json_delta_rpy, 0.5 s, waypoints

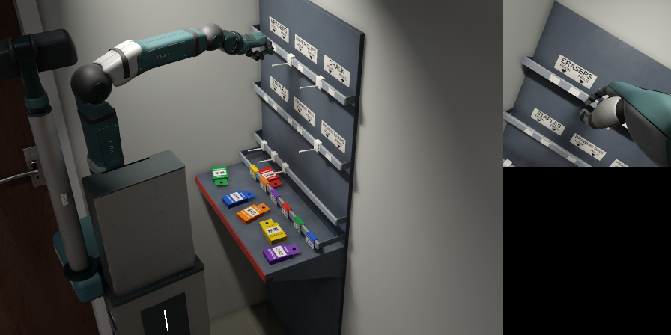R 156 -516 512, 22 -40 -89, -9 -92 39, 0, tips 21 56 117, 21 90 126, 6 43 74. Base. Camera -1301 351 1287, 72 -40 -57, -51 -86 -3

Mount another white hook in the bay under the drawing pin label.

{"arm": {"position": {"x": 1.8, "y": 0.2, "z": -123.3}, "rotation": {"roll": 0.8, "pitch": -0.3, "yaw": 0.3}, "thumb": {"thumb_x": 0.0, "thumb_y": 0.8, "thumb_z": -0.7}, "index": {"index_x": -0.2, "index_y": 0.0, "index_z": 0.0}, "middle": {"middle_x": 0.0, "middle_y": 0.0, "middle_z": -0.1}}}
